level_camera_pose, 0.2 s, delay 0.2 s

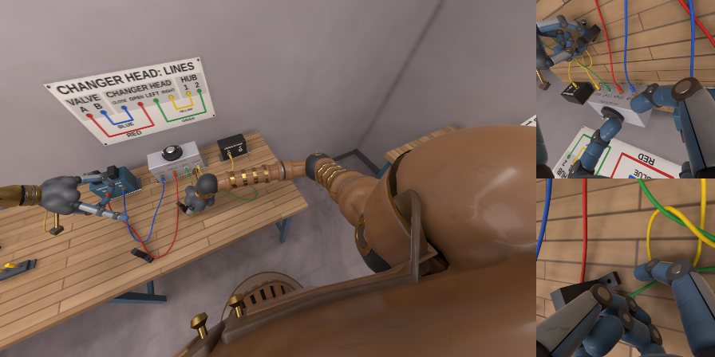R -353 782 414, -49 85 19, 80 53 -30, 0, tips 0 27 136, 30 0 178, 0 -25 92, -30 0 179. L -599 595 349, 39 79 48, -50 62 -61, 24, tips 0 22 163, 146 0 157, 0 -22 163, -146 0 158. Base. Camera 807, 0 81 58, 100 0 0
R412695353451585519580553470000t500500500i500500500m500500500r500500500 L350649337539579548450562439024t500500500i500500500m500500500r500500500 B500500500

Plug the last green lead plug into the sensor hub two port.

R416697352451585520579553469000t500507486m500501512 Li499500501
